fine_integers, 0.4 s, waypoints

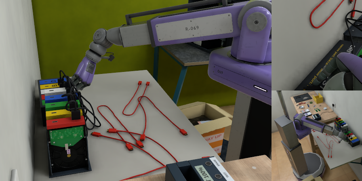R 441 -531 60, 41 -63 -66, 43 77 -47, 5, tips 16 30 121, 16 65 122, 6 36 86, -8 31 78, -18 32 70. Base. Camera 912 567 604, -52 -74 -43, -82 57 2
44078,-53140,6034,3884,24113,-8148,542,1559,3038,12117,1573,6533,12249,622,3627,8621,-817,3114,7753,-1830,3177,6976,0,0,0

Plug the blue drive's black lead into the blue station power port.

44140,-53293,5895,3885,24103,-8151,471,1500,3133,12156,1532,6454,12275,620,3681,8715,-804,3134,7792,-1814,3198,7082,-4,4,0
